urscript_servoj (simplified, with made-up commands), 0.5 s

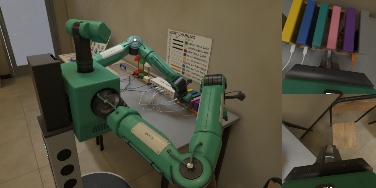R joints 122 90 -100 125 -91 102 -112, 427 -485 216, 21 -14 -97, -57 -82 0, 25. L joints 109 -2 -126 82 81 -53 90, 685 -78 49, 50 -1 -86, -1 -100 0, 12. Torso joints 537. Base. Camera -224 -883 723, 49 74 -45, 83 -55 1
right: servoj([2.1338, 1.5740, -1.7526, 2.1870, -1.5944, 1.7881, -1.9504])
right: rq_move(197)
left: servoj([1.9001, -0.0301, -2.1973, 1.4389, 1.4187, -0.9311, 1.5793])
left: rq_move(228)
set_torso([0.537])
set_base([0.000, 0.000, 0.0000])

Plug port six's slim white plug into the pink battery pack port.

left: servoj([1.8988, -0.0254, -2.1942, 1.4408, 1.4235, -0.9282, 1.5753])
left: rq_move(193)
